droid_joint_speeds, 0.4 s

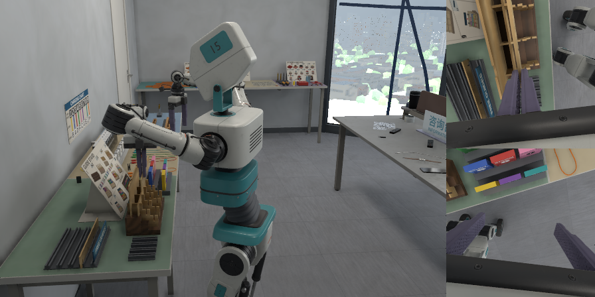R joints 129 60 -113 92 -71 101 -150, 450 -370 323, 0 0 -100, 0 -100 0, 128. L joints 122 33 -109 114 114 -80 9, 382 113 249, 0 0 -100, -91 -42 0, 4. Torso joints 391. Base. Camera -471 1466 864, 33 -89 -31, -94 -34 0

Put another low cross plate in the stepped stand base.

[0.00, 0.00, 0.00, 0.00, 0.00, 0.00, 0.00, 0.00, -0.26, -0.11, -0.20, 0.10, -0.34, 0.31, 0.20, 1.00, -0.001, 0.000, 0.000, 0.000]
